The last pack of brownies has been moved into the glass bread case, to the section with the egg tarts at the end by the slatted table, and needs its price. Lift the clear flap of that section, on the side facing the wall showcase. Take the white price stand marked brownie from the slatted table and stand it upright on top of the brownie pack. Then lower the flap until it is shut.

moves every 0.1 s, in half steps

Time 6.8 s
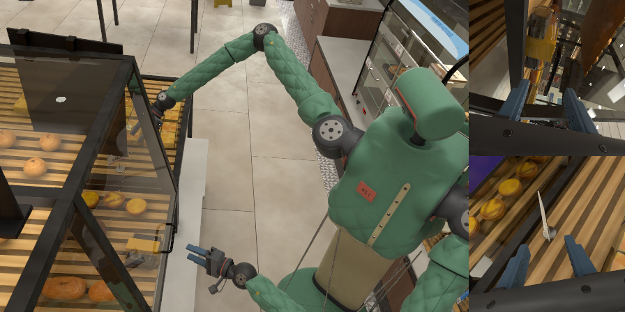C543 R417758553443565449433500574050e551652609 L488776426409507541493400500050e643787335

hold
hold
R488512484 L484492516500500500490
R472528468 L466488532500500500482
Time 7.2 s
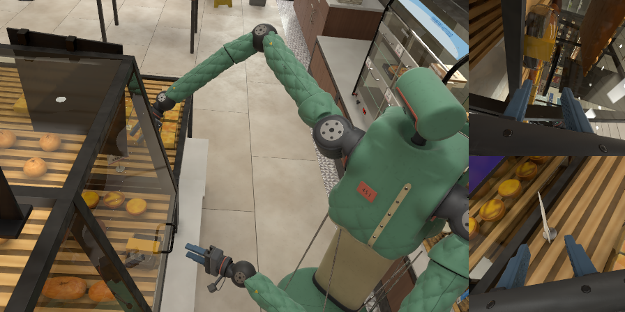C543 R416760551443564449433500574050e550653609 L486774428409506541493400500033e642787336

R456544456500500498500 L450490546
R452548454502502498486 L444494546
R460542458 L450494540
R470530466500502502477 L462494532500500500494
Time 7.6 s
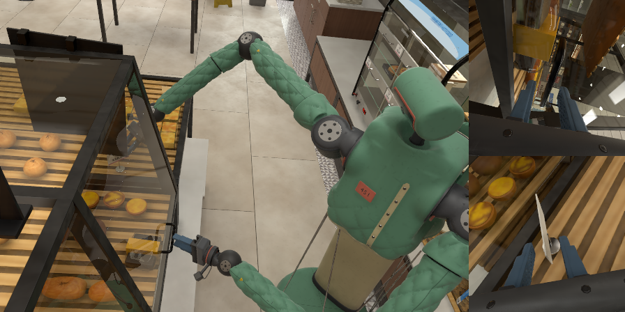C543 R406769542444566450433500575036e537660603 L475774436409507541493400500032e630786345

R480518476 L474494524
R488512484500500500500 L484496516
R494504492 L492498508
hold
